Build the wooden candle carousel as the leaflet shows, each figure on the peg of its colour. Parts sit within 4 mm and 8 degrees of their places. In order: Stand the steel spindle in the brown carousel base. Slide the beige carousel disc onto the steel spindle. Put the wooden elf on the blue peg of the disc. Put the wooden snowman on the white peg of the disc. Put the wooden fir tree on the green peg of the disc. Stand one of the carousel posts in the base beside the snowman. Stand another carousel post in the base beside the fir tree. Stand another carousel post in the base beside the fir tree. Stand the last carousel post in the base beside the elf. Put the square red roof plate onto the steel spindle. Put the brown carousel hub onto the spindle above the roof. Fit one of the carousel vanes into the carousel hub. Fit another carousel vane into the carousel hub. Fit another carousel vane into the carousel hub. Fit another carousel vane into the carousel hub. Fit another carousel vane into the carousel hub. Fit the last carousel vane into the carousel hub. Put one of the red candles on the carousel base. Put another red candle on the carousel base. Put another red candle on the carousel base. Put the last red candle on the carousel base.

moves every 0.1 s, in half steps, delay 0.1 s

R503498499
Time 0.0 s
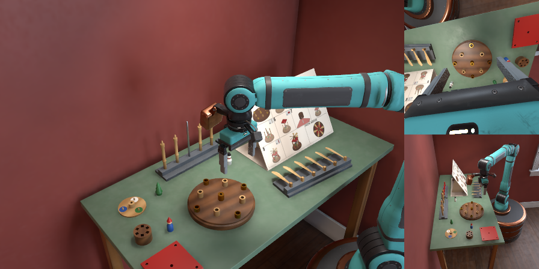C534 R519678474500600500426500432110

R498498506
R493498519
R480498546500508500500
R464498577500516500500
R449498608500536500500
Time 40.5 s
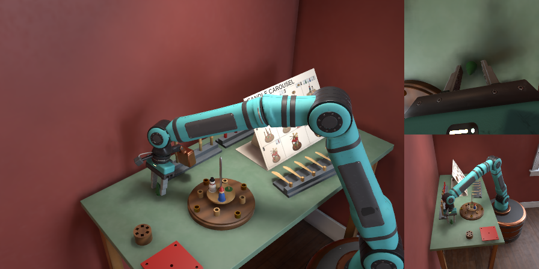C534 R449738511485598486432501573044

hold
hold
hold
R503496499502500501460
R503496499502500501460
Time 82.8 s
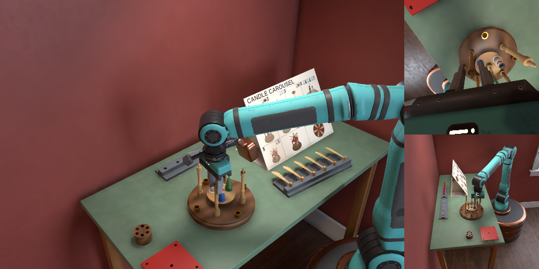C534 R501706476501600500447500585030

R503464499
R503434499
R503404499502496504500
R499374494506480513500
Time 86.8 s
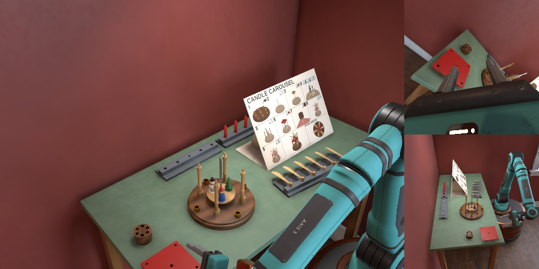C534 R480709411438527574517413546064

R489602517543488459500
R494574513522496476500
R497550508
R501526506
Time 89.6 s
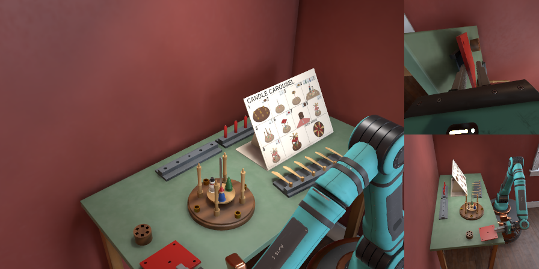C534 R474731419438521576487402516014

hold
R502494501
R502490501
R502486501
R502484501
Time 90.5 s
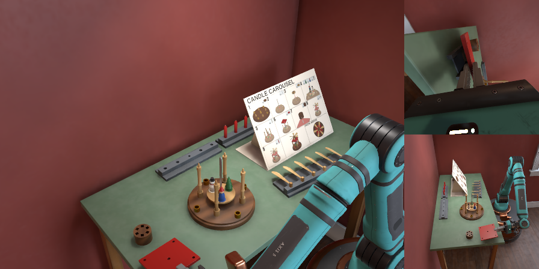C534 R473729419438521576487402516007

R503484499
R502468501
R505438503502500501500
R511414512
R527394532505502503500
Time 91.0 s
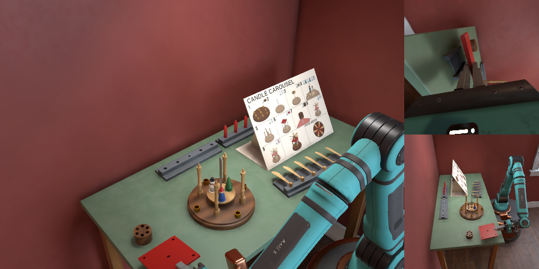C534 R473725419438521576487402516007

R544384557507504504500
R560382580508508505500
R572386594509508508500
R580390602512510508500
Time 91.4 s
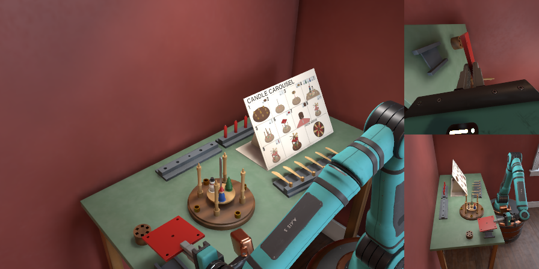C534 R478709426439518577488402514007

R584394606512510508500
R583398611512510508500
R585402612512508508500
R586410618511508509500
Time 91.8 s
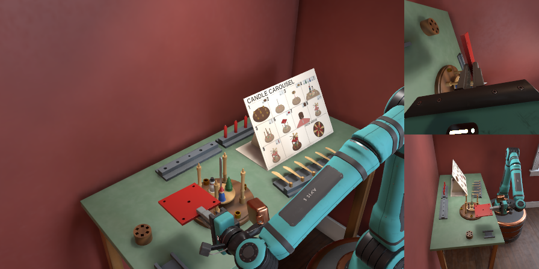C534 R491692443442511581493401509007

R584416621512508508500
R580434623511508509500
R574454622510508507500
R561484616508506505500
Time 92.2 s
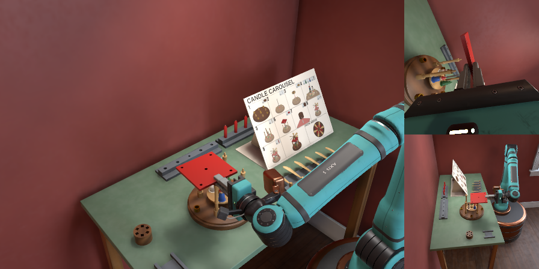C534 R503679461445504583497400503007

R550508604507504504500
R535528582
R524538558503502502500
R514536533
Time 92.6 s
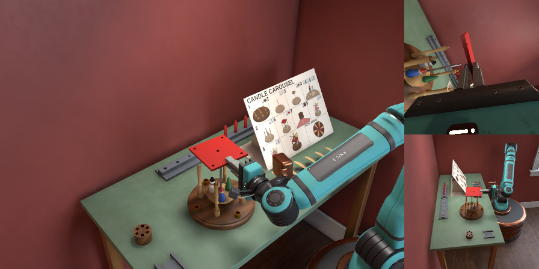C534 R512678479447499585500400499007

R508532517
R504518505
hold
hold
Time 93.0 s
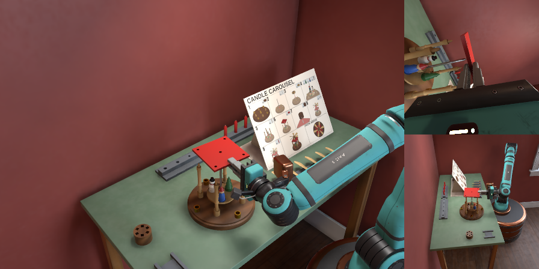C534 R513684483447499585500400498007

hold
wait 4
R504502498499500502500
R504508498
R502514497
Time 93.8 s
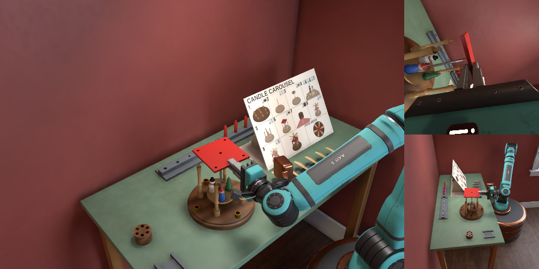C534 R513685483448499585500400499007

R501516498
R501518498
R503520499
R503524499
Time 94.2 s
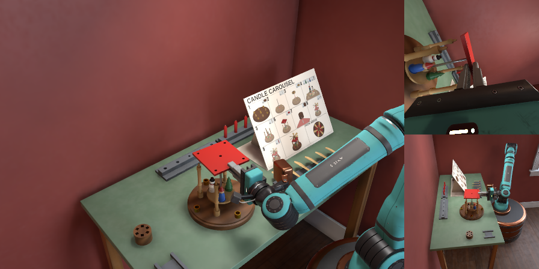C534 R513688483448499585500400499007

R504530500
R503534499
R503536499
R502536501
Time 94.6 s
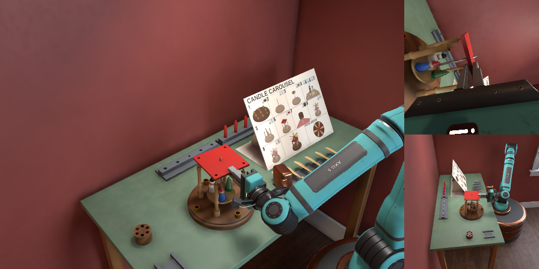C534 R513693483448499585500400499007

R502534501
R504530500
R503522499
R503512499
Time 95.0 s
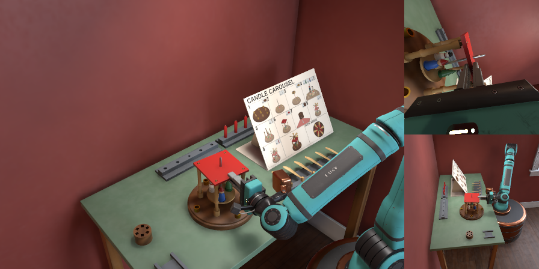C534 R513698483448499585500400499007

hold
hold
R503500499500500500511
hold
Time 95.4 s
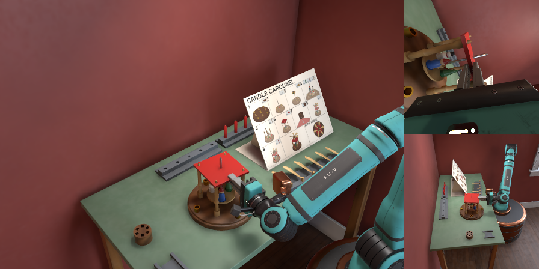C534 R513699483448499585500400499007

hold
hold
R504496498
R510496488
R517496473499500502500
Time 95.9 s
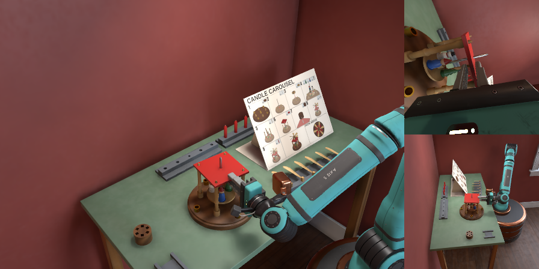C534 R513700482448499585500400499018

R527490451496500502500
R530480431490500505500
R516464405471502519500
R495452387448504533500
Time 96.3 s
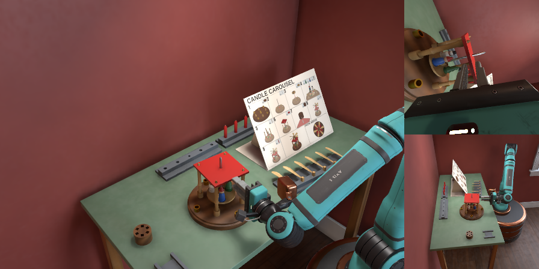C534 R517698475448501585502400502018

R470452385426510548500
R451458395411514557503
R434470414403522561500
R420480432399530564507
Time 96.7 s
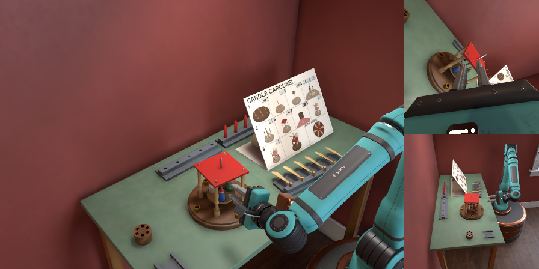C534 R512692458450520584527411538021

R409488446400538562500
R401496458403546559508
R398502470405552555500
R395508478407558552509
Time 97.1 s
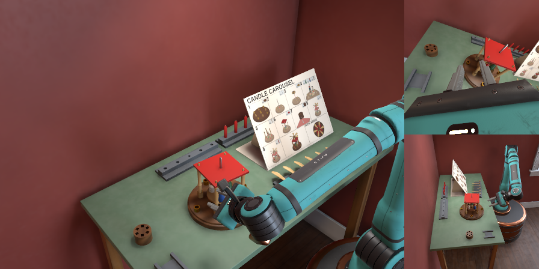C534 R498690449455548575561455565036

R395514485409566548500
R397520490412572543509
R400530497416578538500
R402538504419582533509
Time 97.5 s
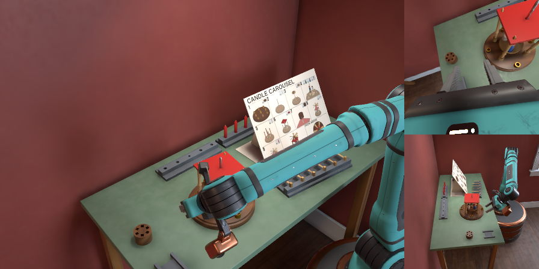C534 R481693446464571560588504547054

R408548510422588528500
R410554513425592523508
R416560519430596517500
R421562523434600510504
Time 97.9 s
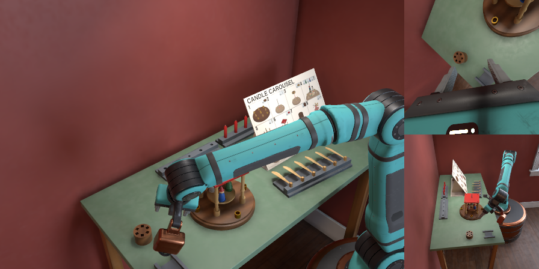C534 R466701448477589540596528493071

R428566527438602503500
R428572530442604498500
R425578535448598492500
R421584537457588489500
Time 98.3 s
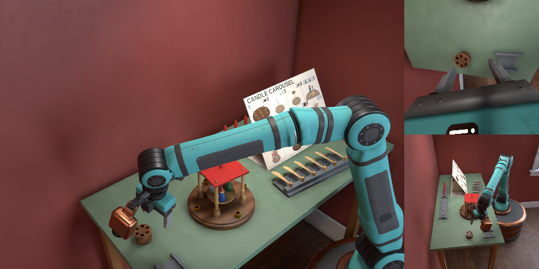C534 R454712452491598516574518436075

R427582536469564489500
R443576530482540491500
R466560519
R485542509498508499500
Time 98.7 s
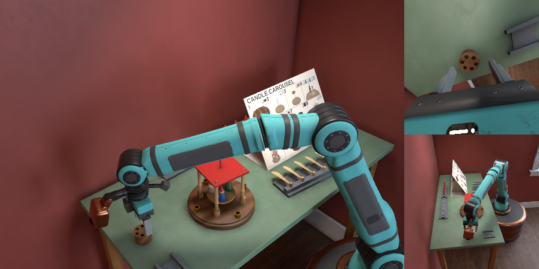C534 R443725457500600501548501412075

R496524502
hold
hold
hold
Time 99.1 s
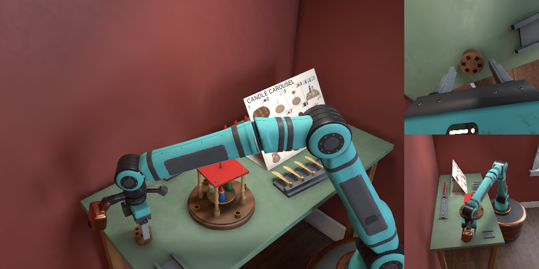C534 R441730458500600501546500411075

hold
R503508499
R504520500
R504534500
R504542500
R504538500
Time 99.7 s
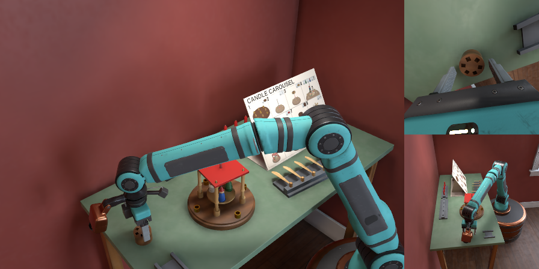C534 R441732458500600501546500411075

R503528499
hold
hold
R502500501
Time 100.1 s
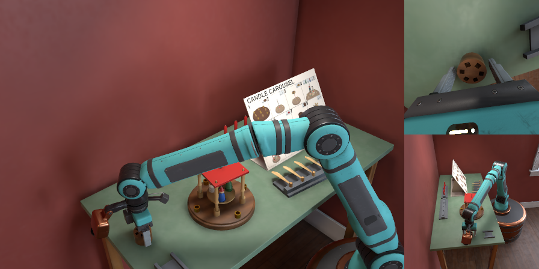C534 R442738458500600501546500411075

R502498501499500502460
R502498501499500502460
R503498499500500500460
R503496499500500500490
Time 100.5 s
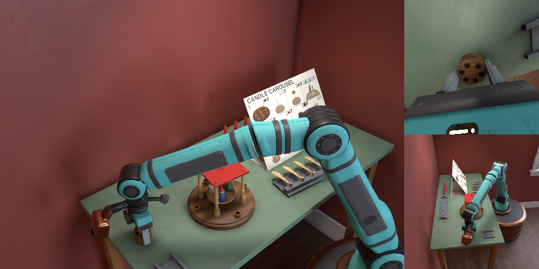C534 R442738458500600500546500411056

R503496499500500500490
R503496499500500500490
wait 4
R503482499
R503464499
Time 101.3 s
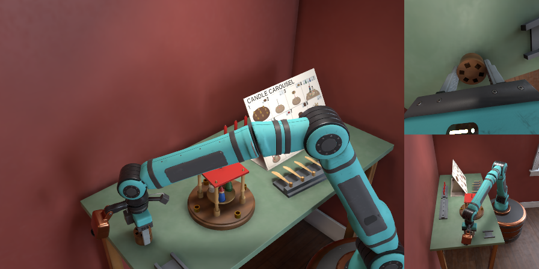C534 R442738458500600500546500411056

R506432502500502500500
R515404507500506500500
R536382521499514502500
R563372536500522500500
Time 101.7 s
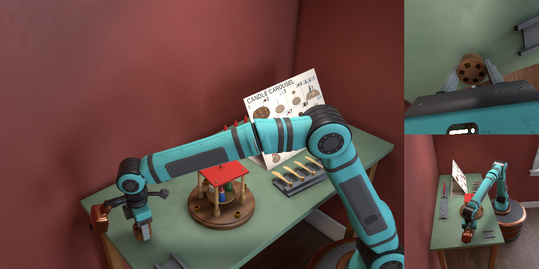C534 R442731458500600501545500411056

R587372549500528500500
R603374557500532500500
R612380563500536500500
R618384564500536500500
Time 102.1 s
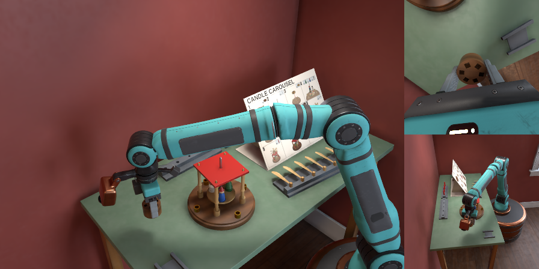C534 R453712465500600500533500406056

R620386568501538498500
R622390569501536498500
R626392570501536498500
R626396570501536498500
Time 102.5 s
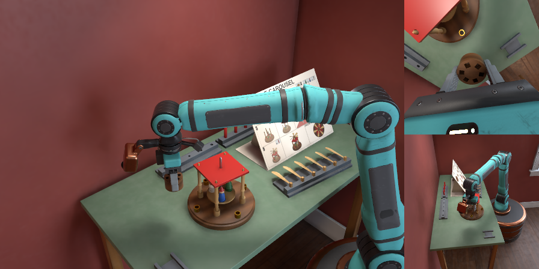C534 R471694475500600500513500401056

R625406569500534500500
R620422565500530500500
R610450559501524498500
R598476551501518498500
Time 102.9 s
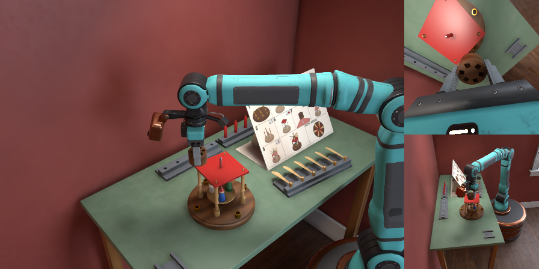C534 R491679486500600500494500400056

R579508539
R560526529
R539534518500502500500
R521532509
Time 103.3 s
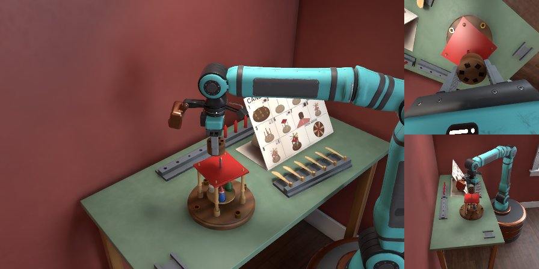C534 R504678493501600500486500401056

R509520504
R504510500
hold
hold
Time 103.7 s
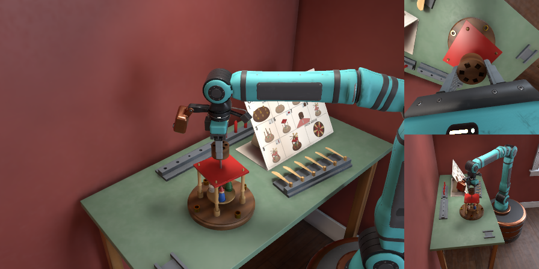C534 R506682494501600500486500401056

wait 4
R504502500
R503508502
R503514502
R503520502
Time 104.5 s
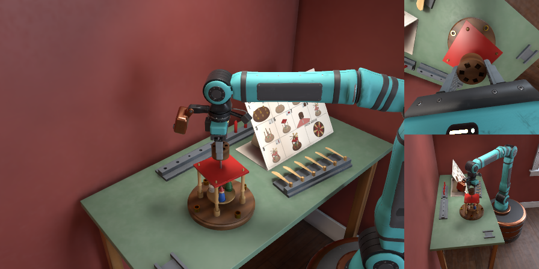C534 R506683494501600500486500401056

R503524499
R503526499
R503526499
R503522499
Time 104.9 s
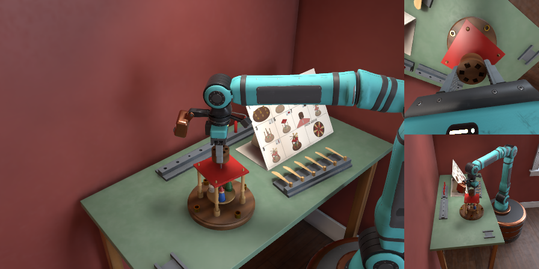C534 R506687494501600500486500401056

R503514499
hold
hold
hold
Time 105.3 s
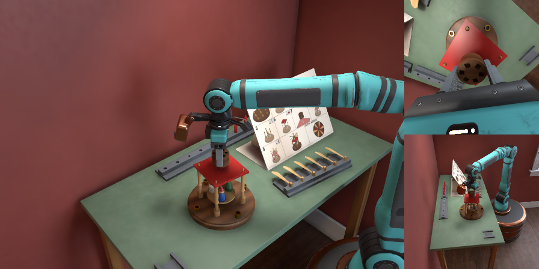C534 R506690494501600500486500401056

R504500500500500500513
hold
hold
hold
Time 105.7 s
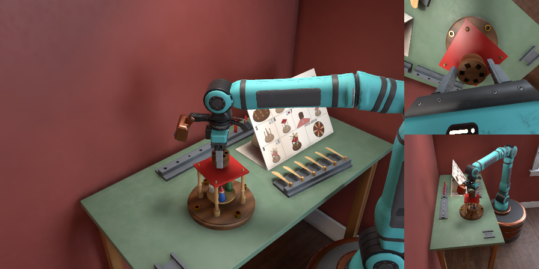C534 R507691494501600500486500401069

R502490501
R502478501
R502458501
R503436499
R512428503502502501500
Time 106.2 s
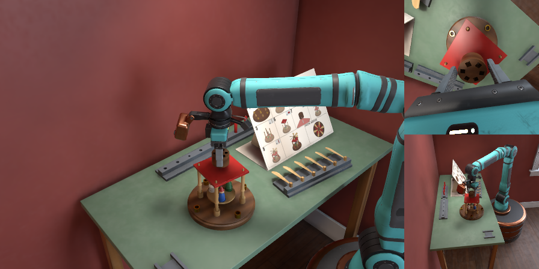C534 R506688495501600500486500401069

R531436511502504501500
R558460521505510503500
R588490533508520505500
R610520543512532510496
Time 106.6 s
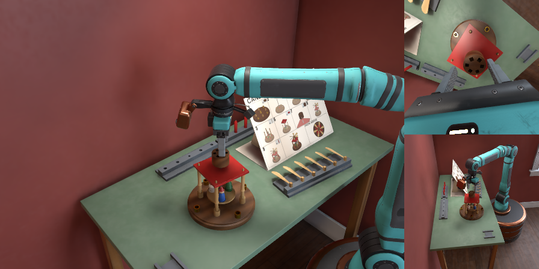C534 R510679496500600501484501401069

R627546551517544514500
R636564555520554517484
R638574556522558521500
R639580554521560523485
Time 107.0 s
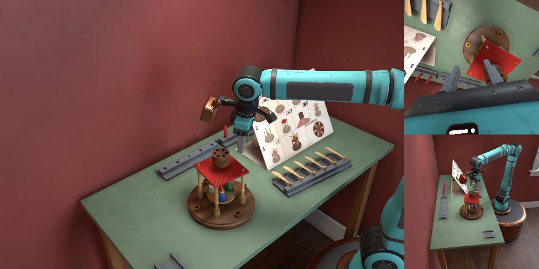C534 R528684503495600509464506407050

R638586549519560526500
R631596540518558528487
R626604527517558530500
R611612510516552527500
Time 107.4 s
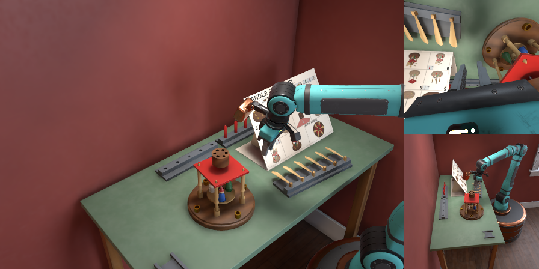C534 R549697511487597521435508424022

R593614496513546525500
R572608485510534518500
R553596484506522513500
R535576487
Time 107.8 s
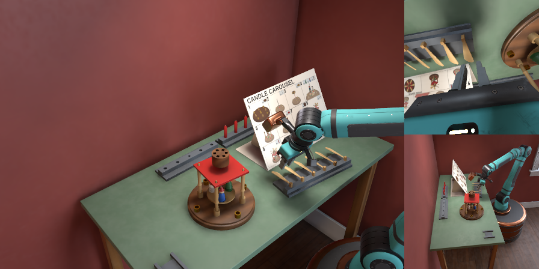C534 R565715512480592533417502445022

R520556491
R509536494
hold
hold
